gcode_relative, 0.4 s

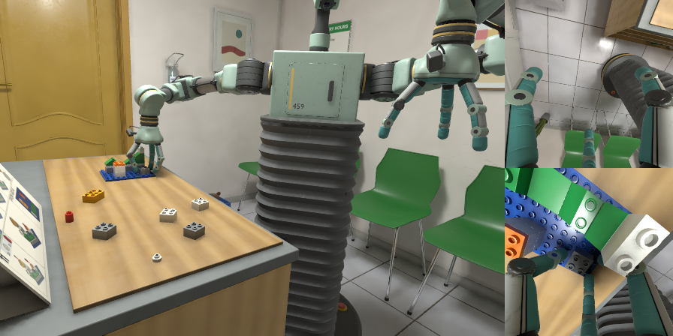R 158 -543 34, 2 -3 -100, -75 65 -3, 46, tips 0 -44 146, 21 12 147, -21 12 147. L 481 227 250, 0 0 -100, 0 -100 0, 142, tips 0 82 147, 71 -41 147, -71 -41 147. Base. Camera 1067 27 298, -95 -21 -23, -22 97 6

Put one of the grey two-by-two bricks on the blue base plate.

T1 G91 G1 X11.7 Y8.0 Z24.3 A0.1 B0.0 C0.2 S40.5
T1 M100 (index) -1.6 -0.6 -1.3
T1 M100 (middle) 2.5 -1.2 -0.6
T2 G91 G1 X-0.1 Y-0.1 Z0.0
